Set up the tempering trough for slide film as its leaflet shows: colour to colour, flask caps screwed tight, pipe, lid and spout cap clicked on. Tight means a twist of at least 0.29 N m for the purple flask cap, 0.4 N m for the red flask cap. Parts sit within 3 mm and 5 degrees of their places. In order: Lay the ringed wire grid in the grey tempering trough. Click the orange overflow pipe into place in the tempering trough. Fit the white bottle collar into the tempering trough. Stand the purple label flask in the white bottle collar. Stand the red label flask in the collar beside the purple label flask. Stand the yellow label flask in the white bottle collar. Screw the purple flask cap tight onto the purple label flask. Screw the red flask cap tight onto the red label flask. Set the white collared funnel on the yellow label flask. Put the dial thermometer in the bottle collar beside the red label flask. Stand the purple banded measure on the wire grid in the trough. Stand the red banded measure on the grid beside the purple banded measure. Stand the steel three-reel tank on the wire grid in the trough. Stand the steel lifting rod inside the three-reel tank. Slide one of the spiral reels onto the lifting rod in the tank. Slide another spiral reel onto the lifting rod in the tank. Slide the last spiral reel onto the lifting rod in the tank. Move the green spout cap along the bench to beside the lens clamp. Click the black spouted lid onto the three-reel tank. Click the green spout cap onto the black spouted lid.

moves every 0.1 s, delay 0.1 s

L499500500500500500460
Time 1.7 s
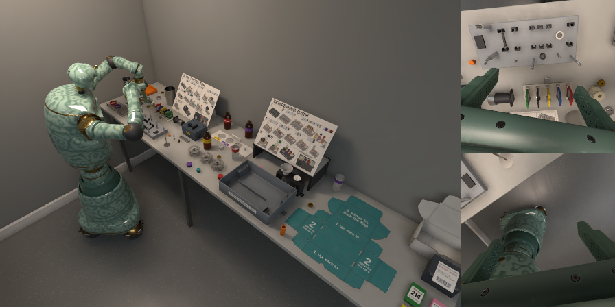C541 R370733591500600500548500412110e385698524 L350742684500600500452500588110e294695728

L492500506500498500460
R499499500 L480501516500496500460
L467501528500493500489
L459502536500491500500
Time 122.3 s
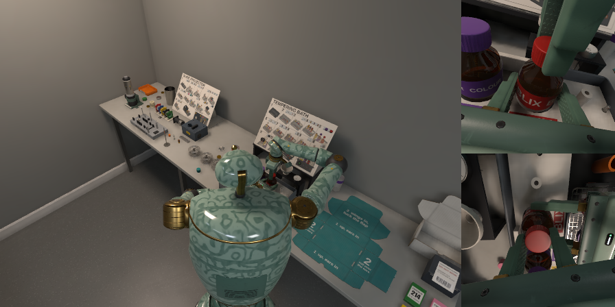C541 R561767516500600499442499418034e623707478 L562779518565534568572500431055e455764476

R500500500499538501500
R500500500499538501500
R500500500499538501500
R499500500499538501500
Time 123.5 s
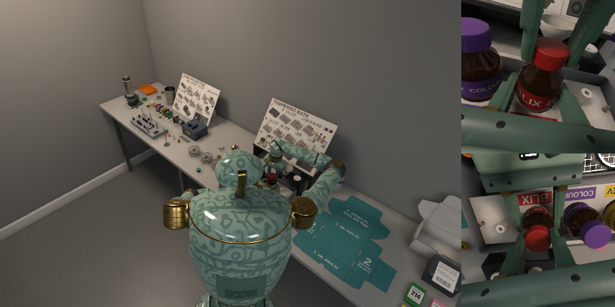C541 R562767516500600500424500564034e623716478 L562779518565534568572500431055e455764477

R500500500500538502500
R499500500500537502500
R500500500500494500500 L500500500500500500500
hold
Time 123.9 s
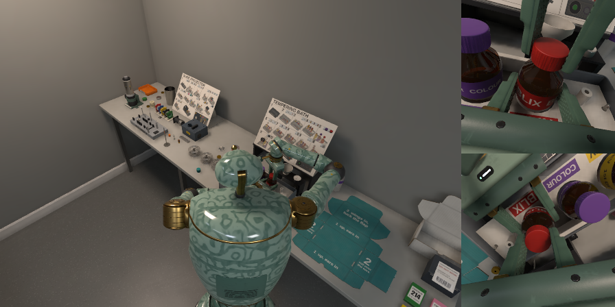C541 R561767516499600500461500592034e623719478 L562779518566534567571501430055e454764477

hold
hold
hold
R500499499500498500516 L500500499500502500513
hold
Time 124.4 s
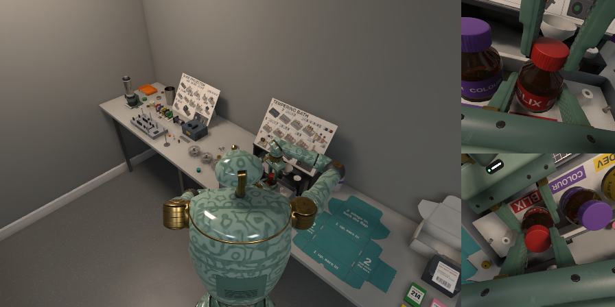C541 R562767516499600500446500584034e623718478 L562779518565534568573501431055e455764476

hold
hold
R500500500
hold
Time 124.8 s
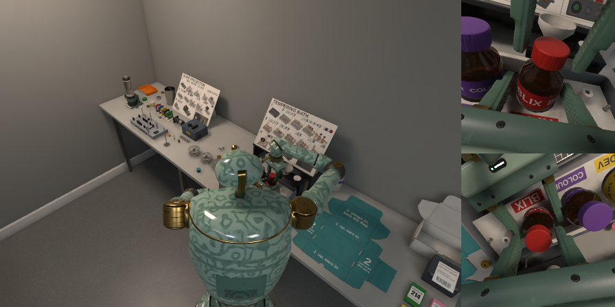C541 R562767516499600500444500583050e623718478 L562779518566534568572501430068e454764477

hold
hold
R500499499500500500482
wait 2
R499500500500500500496
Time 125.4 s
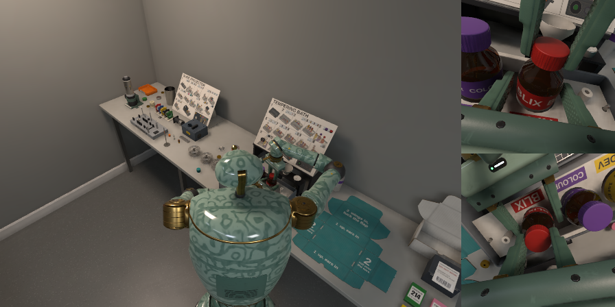C541 R562767516499600499444500583034e623718478 L562779518566534567571501430068e454764477

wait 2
R500499499
R500497499
R501497499
R502497499
R502499499
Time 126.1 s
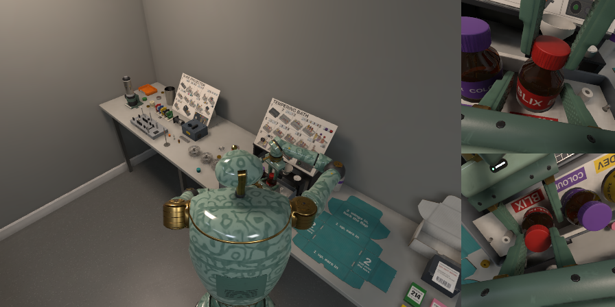C541 R562767516499600499444500583034e623717478 L562779518566534567571501430068e454764477

R501501500
hold
hold
R500500499
